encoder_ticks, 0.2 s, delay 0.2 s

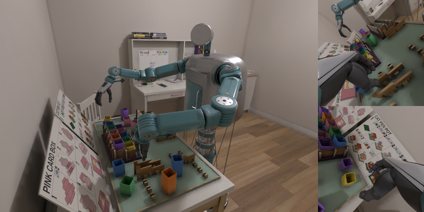R joints 76 19 -43 50 59 -69 -19, 694 -194 161, 0 0 -100, 83 56 0, 63, tips 15 8 124, 24 85 125, 7 85 125. L joints 75 52 -70 60 114 -76 -80, 545 350 102, 0 -1 -100, -17 99 -1, 25, tips 15 -27 124, 24 -67 125, 7 -67 125. Torso joints 297. Base. Camera 651 943 564, -27 -89 -37, -96 28 2
2915,2268,1562,2616,2720,1268,1835,63,15,8,124,24,85,125,7,85,125,2903,2637,1257,2734,3342,1179,1141,25,15,-27,124,24,-67,125,7,-67,125,297,0,0,2048

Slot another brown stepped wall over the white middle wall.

2915,2268,1562,2616,2720,1268,1835,62,15,8,124,24,85,125,7,86,125,2895,2632,1257,2728,3338,1186,1135,23,15,-29,124,24,-65,125,7,-65,125,297,0,0,2048
